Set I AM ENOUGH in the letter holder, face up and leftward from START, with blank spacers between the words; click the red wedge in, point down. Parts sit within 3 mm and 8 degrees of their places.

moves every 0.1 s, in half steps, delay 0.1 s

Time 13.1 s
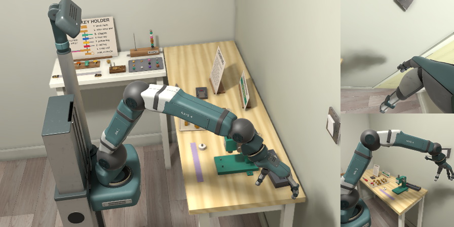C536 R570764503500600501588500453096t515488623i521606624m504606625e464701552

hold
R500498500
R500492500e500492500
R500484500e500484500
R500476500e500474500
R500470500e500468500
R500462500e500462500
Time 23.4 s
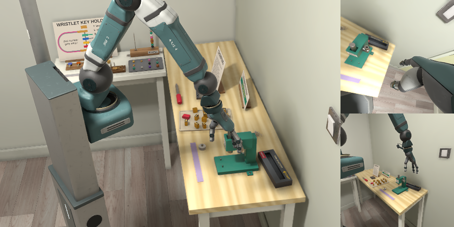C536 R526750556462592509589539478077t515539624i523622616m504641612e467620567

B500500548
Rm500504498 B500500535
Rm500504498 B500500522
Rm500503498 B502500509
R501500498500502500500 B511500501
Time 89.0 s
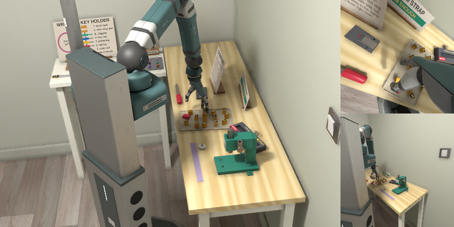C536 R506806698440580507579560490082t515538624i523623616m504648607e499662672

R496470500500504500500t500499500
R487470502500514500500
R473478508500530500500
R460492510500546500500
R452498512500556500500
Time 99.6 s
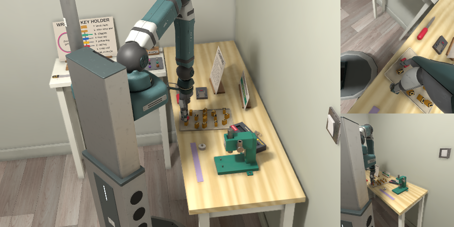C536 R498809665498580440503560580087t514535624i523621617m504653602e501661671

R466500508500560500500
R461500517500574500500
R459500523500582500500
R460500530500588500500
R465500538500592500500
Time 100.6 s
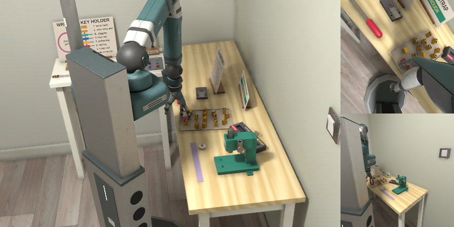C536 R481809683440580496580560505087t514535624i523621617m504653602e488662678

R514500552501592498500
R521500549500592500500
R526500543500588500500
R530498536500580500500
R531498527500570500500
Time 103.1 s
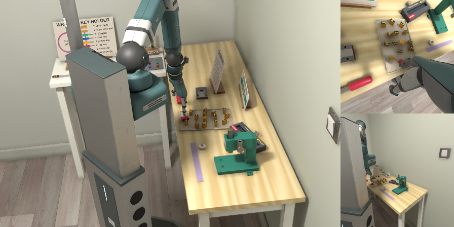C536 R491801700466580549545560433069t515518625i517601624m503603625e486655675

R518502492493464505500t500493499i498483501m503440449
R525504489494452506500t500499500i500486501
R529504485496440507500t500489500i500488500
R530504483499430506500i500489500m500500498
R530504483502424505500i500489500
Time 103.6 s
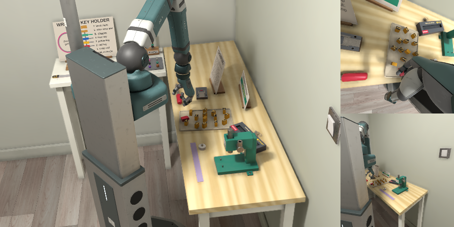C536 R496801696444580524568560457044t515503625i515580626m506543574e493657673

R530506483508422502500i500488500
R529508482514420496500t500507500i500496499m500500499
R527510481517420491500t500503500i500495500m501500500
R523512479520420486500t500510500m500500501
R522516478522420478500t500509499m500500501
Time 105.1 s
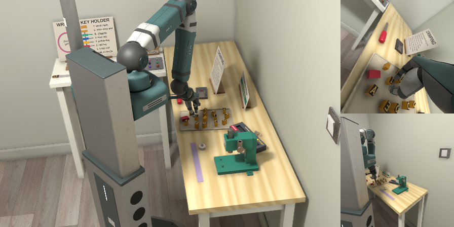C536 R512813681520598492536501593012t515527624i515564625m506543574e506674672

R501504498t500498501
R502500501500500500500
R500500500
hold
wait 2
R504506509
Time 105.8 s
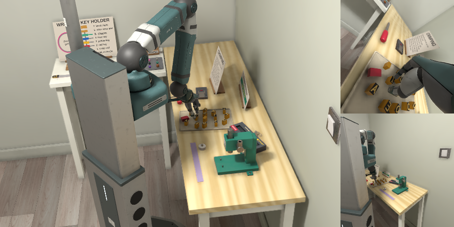C536 R512813681521598492536500593015t515525624i515568626m506543574e506675672

R507512516501502503500
R506516515
R503516506
R501514503
R500510500
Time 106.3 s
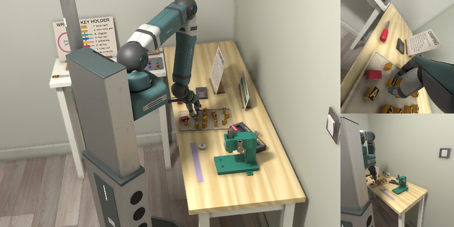C536 R513817683519598492536500593015t515525624i515568626m506543574e506678673

hold
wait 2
Rt500506500i500494500
hold
Rt500506500i501493500
Rt500501500i500497500
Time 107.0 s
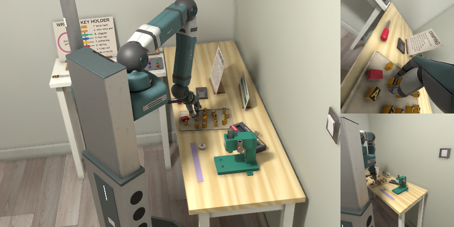C536 R513818683519598492536500593009t515529625i515564626m506543574e506679673

Rt500504498i501494498m500500499
Rm500500497
R500494500t500507499i501494499
R500482500t501506499m500500497
R500468500m500500497
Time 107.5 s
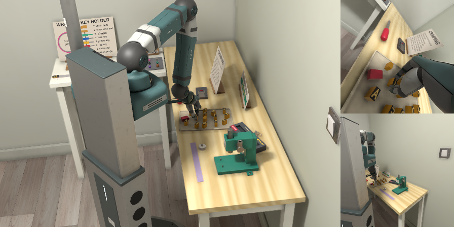C536 R513817683519598492536500593008t515529624i515562626m506544571e506677673

R500456500i501494498
R506454494500502500500
R516462484500506500500
R531476469499512502500
R547490458499520502500
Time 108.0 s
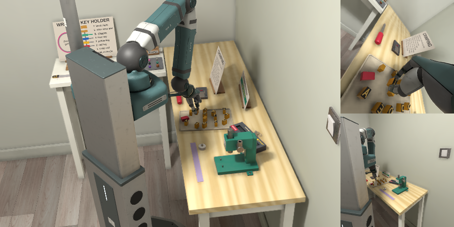C536 R515807681519598492539500592008t516529625i516562626m506544569e508667668

R565498442499526502500
R581500426496532502500
R588498417496534502500
R592498410496536502500
R595500409496536502500
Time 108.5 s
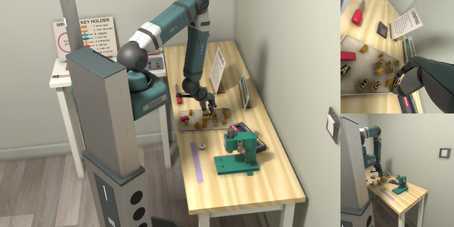C536 R533806664514598485562503578008t516529625i516562626m506544569e522665651

R598500408498536503500
R596498407498534503500
R596498407497532501500
R593498408497530501500
R589500412498526503500
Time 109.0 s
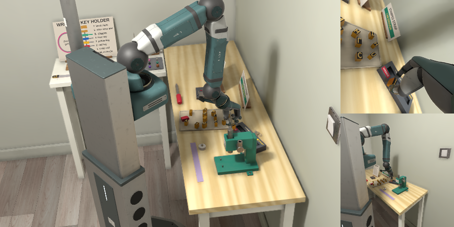C536 R558806641505598481583506556008t516529625i516562626m506544569e532664629

R577498424498522503500
R561498438499518502500
R542502455500512500500
R526510471500506500500
R515516486
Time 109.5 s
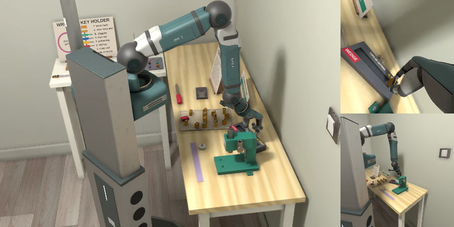C536 R573807625500598480591509541008t516529625i516562626m506544569e535665618

R506518494500502500500
R502516497
hold
hold
hold
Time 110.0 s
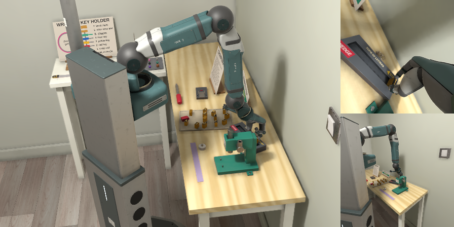C536 R575810624499598480591509540008t516529625i516562626m506544569e537668618

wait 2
R501502498
R505506496
R506508497
R505506498
R504504500
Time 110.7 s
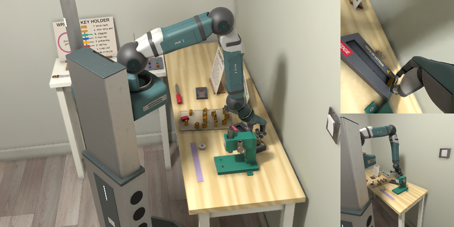C536 R576812623499598479591509540008t516529625i516562626m506544569e537670617

R504504500
R502506501501500494500
R498506499501500489500
R496506495500500488500
R497504494500500488500
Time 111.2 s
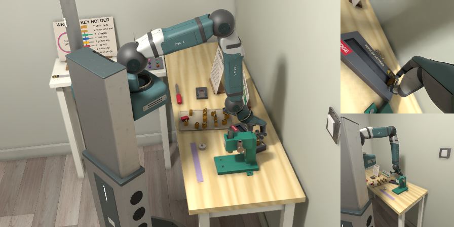C536 R576813623505598480592504540009t516529625i516561626m506544569e538672617

R498504495
R499502497500500496500
hold
hold
hold
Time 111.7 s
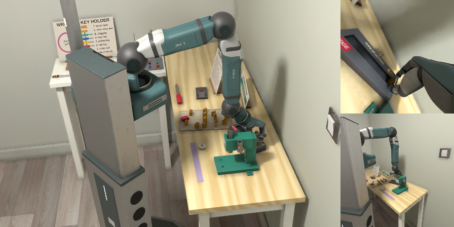C536 R576814622509598480592500540009t516529625i516561626m506544569e538674617

Rt500503499i500498499
Rt499500500i500499500
Rt500498500i500502500
Rt500496500i500504500
Rt500495500i500507500m500500501
Rt500497500i500505500m500500502
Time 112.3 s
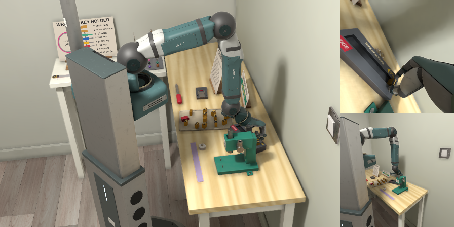C536 R576814622509598480592500540015t515525625i516566626m506544569e538674617

Rt499500500m500499503
Rt500501500m500499503
R500494500i499500500m500500502
R500482500m500500502
R495474504500498500500m500501502
R487474511500496500500
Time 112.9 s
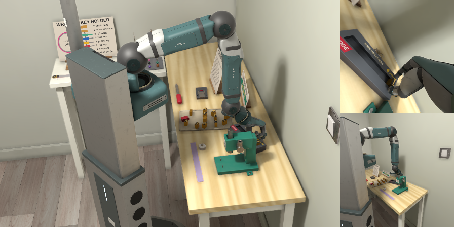C536 R576811622509598480592500540016t515525625i515569626m507543573e537671617

R475482525500494500500
R459492539500490500500
R442500557500484500500
R426500573500478500500
R416500583500474500500
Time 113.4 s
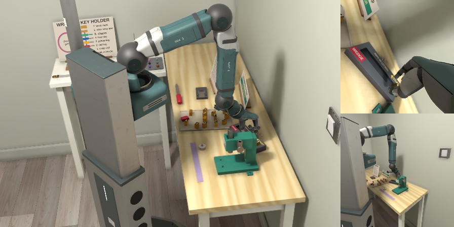C536 R566808632511598481587500549016t515525625i515569626m507544574e535668626

R411500588502472501500
R408502593502470501500
R407502595501468503500
R408500593501466503500
R406500594502464501500
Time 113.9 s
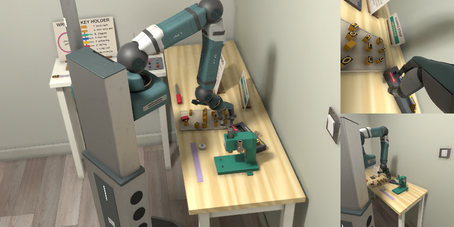C536 R543808655515598485571500571016t515525625i515569626m507544574e526668648

R406500594502464501500
R406500594502464501500
R407500592502464501500
R410502587501464503500
R422506577501470503500
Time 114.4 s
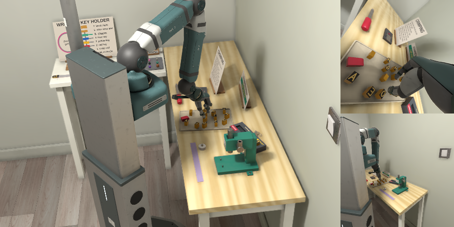C536 R520808678519598491544500590016t515525625i515569626m507544574e509669668

R436516565502476501500
R452522549502482501500
R466522531500488500500
R480516519500492500500
R491508508
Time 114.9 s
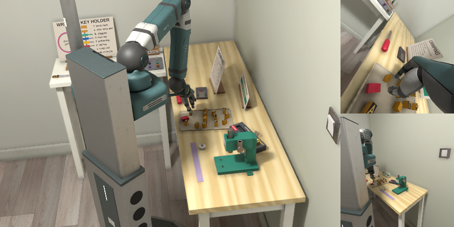C536 R507813691520598494528500596016t515525625i515569626m507544574e499673677

hold
hold
hold
hold
R501506507498488492500
R502514513497478485500
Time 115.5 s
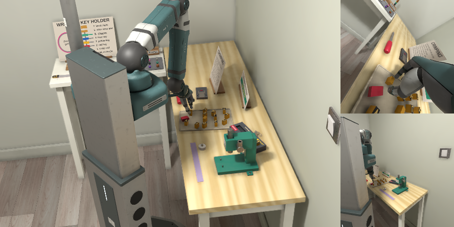C536 R506814692522597495524500597016t515525625i515569626m507544574e498674677

R500518512498482487500
R501516507
R501512503
R500508500
R500506500
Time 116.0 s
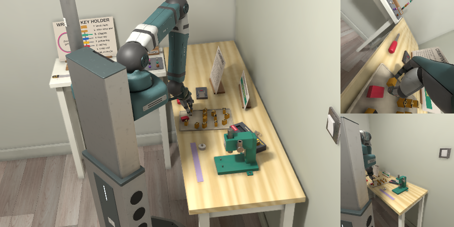C536 R507817694528596496516500599016t515525625i515569626m507544574e498678679

hold
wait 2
Rt500506500i501493500
hold
Ri501493500
Ri500495500
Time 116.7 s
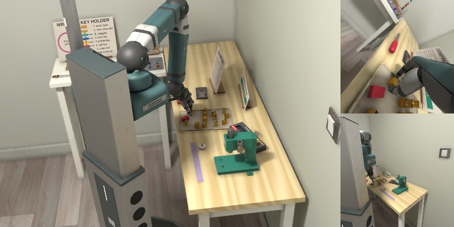C536 R507818694528596496516500599009t515529625i516563626m507544574e498679679

Rt500504499i500495499m500500499
Ri500495498m500500497
R501492498t500507498i501493498
R501480498m500500497
R500466500m500500497
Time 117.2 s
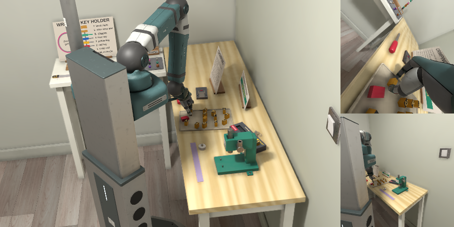C536 R507817694528596495516500599008t515530625i515562626m507544572e498677678

R501452498m500500497
R509452492500504500500
R521464480499508502500
R536480465498516503500
R555492448498524503500
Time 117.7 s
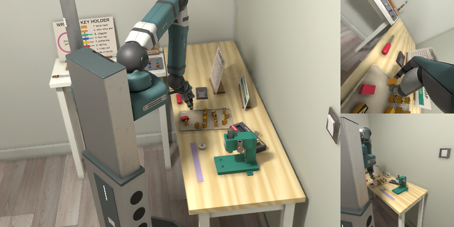C536 R509807691527596494520500598008t515530624i516562626m507544569e500667674

R572498430498532503500
R587500416500538504500
R596500407500542504500
R601500403499544506500
R602500401499544506500
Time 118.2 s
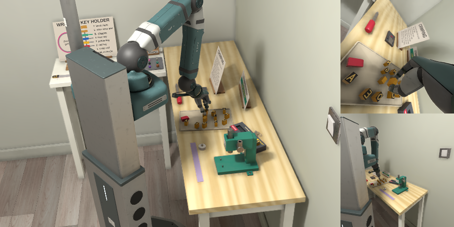C536 R529806671519597486550503586008t515530624i516562626m507544569e518666657

R603500400499544506500
R602498397500542504500
R602498397500542504500
R600498400500538504500
R596498403500536504500
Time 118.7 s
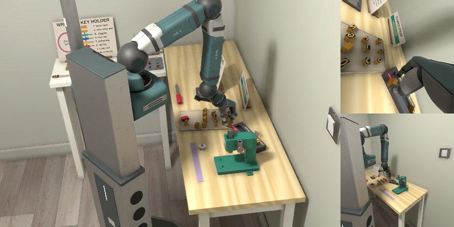C536 R554806646507598481579506561008t515530624i516562626m507544569e531664633

R584498412500530504500
R569500427501524503500
R551502446501518503500
R533508466500510500500
R518514480500504500500
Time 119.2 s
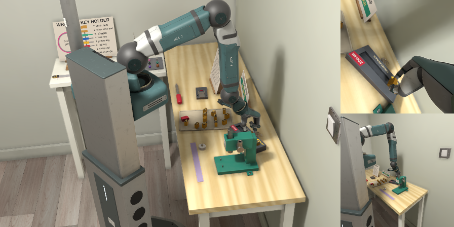C536 R572807628499598481590509542008t515530624i516562626m507544569e535665620

R508520491500502500500
R502518497
hold
hold
hold
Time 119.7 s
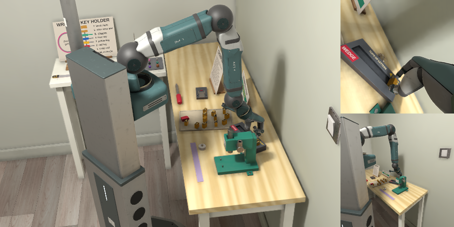C536 R573810626499598481591509540008t515530624i516562626m507544569e536668619

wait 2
R499502502499498497500
R501506503500498496500
R502508501
R504506500
R506504501
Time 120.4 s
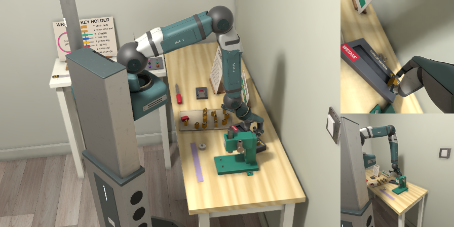C536 R574812627501598481591508541008t515530624i516562626m507544569e537670620

R506504501t501506499
R502506501500500496500
R497506498501500489500
R496506495502500488500
R497506494501500489500
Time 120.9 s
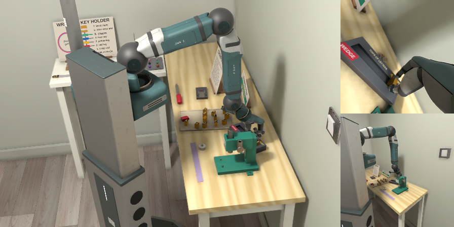C536 R574813627505598481591503541008t515529625i516561626m507544568e538672619

R498504495499500493500
R498502495500500496500
R499500497
hold
hold
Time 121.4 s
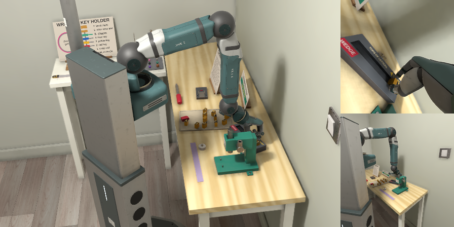C536 R574814626510598482591498541008t515529625i516562626m507544568e538674619

Rt500503499i500497499
Rt500499500i500499500
Rt500498500i500502500
Rt500496500i500504500
Rt500494500i500508499m500500501
Rt500497500i500506499m500500502
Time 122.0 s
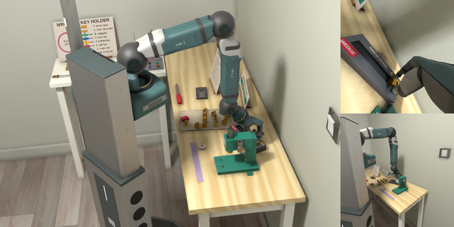C536 R574814626510598482591498541013t515526625i515565626m507544569e538674619

Ri500503500
Rt500501500m500500502
R500494500i500499500m500500502
R500482500t500501500
R494474503500498500500m499500502
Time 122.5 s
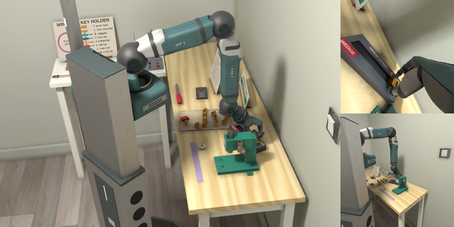C536 R574813626510598482591499541017t515524625i516569626m507544571e538672619

R483474509500496500500m499500502
R466484520500494500500
R450492531502492501500
R429498545502486501500m500500501
R410500557502482501500
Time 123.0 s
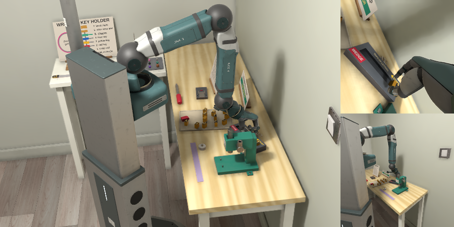C536 R564808632511598483588498547016t515525625i516569625m506543574e535668624

R397502564501478503500
R391502567501474503500
R389502570501472503500
R388500572502470501500
R388500572502466501500
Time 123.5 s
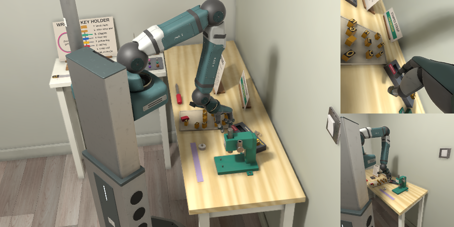C536 R539808647513598486577499564016t515525625i516569625m506543574e529670644

R386500571501464503500
R387502569501462503500
R393502568501462503500
R405506561501466503500
R420516551501472503500
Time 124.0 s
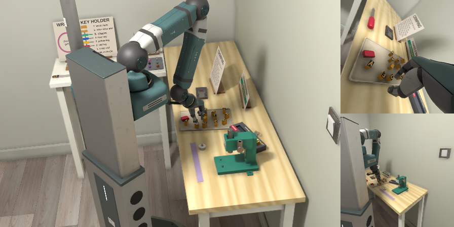C536 R511808664516598491551500586016t515525625i516569625m506543574e512674667

R440522537501478503500
R460524526501486503500
R478518515502492501500
hold
hold
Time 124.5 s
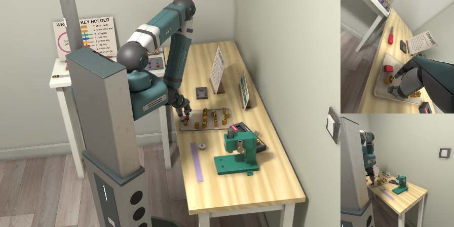C536 R500813671515599494538500592016t515525625i516569625m506543574e504679675

R499500502
hold
hold
hold
R503506506498498499500
R504512514498496499500
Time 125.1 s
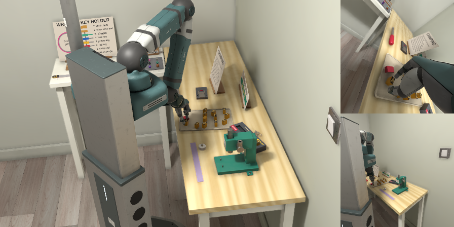C536 R500814672515599494538500593016t515525625i516569625m506543574e504679675

R504516514
R502516508
R501512503
R500510500
hold
